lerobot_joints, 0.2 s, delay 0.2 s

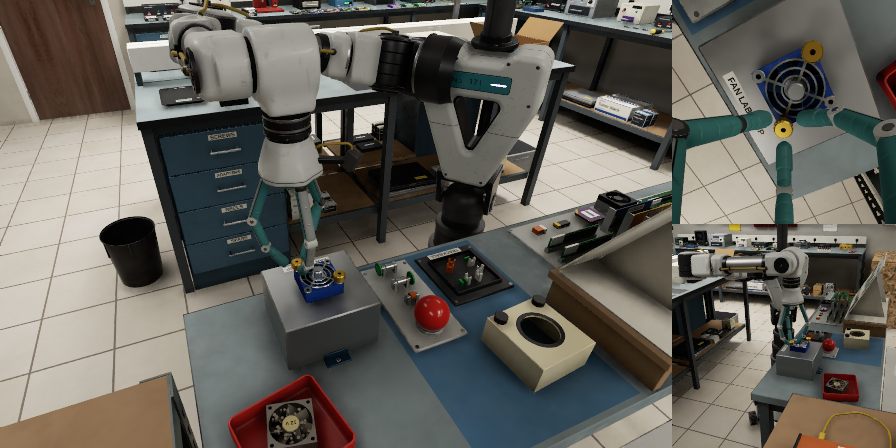R joints 112 41 -96 96 -78 94 -123, 531 -128 127, 0 0 -100, 100 -4 0, 25, tips 0 -19 199, 17 10 199, -16 10 199. Torso joints 274. Camera 924 178 531, -71 -42 -56, -51 86 0
{"j1.pos": 111.7, "j2.pos": 41.4, "j3.pos": -95.8, "j4.pos": 96.2, "j5.pos": -77.9, "j6.pos": 93.6, "j7.pos": -123.0, "grip.pos": 15, "thumb_x.pos": 0.0, "thumb_y.pos": -18.9, "thumb_z.pos": 199.4, "index_x.pos": 16.9, "index_y.pos": 10.0, "index_z.pos": 199.3, "middle_x.pos": -16.2, "middle_y.pos": 9.6, "middle_z.pos": 199.0, "t1.pos": 273.5}

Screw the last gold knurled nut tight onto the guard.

{"j1.pos": 109.7, "j2.pos": 41.4, "j3.pos": -93.6, "j4.pos": 96.2, "j5.pos": -79.3, "j6.pos": 94.6, "j7.pos": -161.2, "grip.pos": 9, "thumb_x.pos": 0.0, "thumb_y.pos": -12.6, "thumb_z.pos": 199.4, "index_x.pos": 11.8, "index_y.pos": 7.4, "index_z.pos": 199.3, "middle_x.pos": -13.2, "middle_y.pos": 7.6, "middle_z.pos": 199.0, "t1.pos": 274.1}
